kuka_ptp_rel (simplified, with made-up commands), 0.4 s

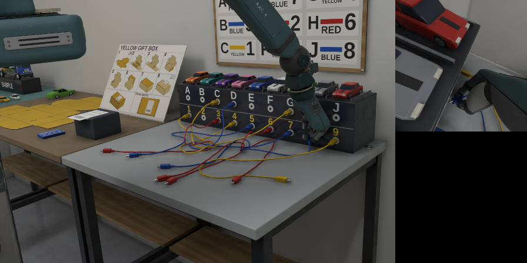R joints 4 85 54 26 82, 729 -15 35, 16 59 -80, 20 -81 -55, 0, tips 8 43 122, 20 55 126, 6 45 63. Torso joints 809. Base. Camera -28 -909 407, 41 87 -28, 89 -44 -7

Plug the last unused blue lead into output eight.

PTP_REL {A1 0.11, A2 -0.21, A3 0.77, A4 -0.48, A5 -0.07}
SET_thumb({thumb_x 0.4, thumb_y -14.4, thumb_z 8.1})
SET_index({index_x -3.2, index_y 13.4, index_z 7.7})
SET_middle({middle_x 0.0, middle_y 0.0, middle_z -0.9})
